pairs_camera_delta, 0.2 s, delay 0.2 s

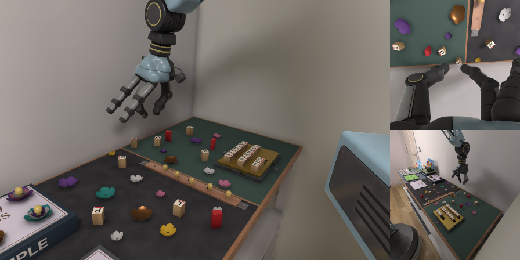R -139 -62 804, -22 87 45, -63 23 -74, 25, tips 0 -25 176, 30 124 157, 0 23 178, -30 124 157. Base. Camera 394, 6 -93 -37

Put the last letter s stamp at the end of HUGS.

position x=-52 y=+12 z=+23 rotation rx=+0.7 ry=-31.3 rz=-12.8 grip=-1 thumb thumb_x=+0 thumb_y=+0 thumb_z=+0 index index_x=+0 index_y=+0 index_z=+0 middle middle_x=+0 middle_y=-1 middle_z=+0 ring ring_x=+0 ring_y=+0 ring_z=+0
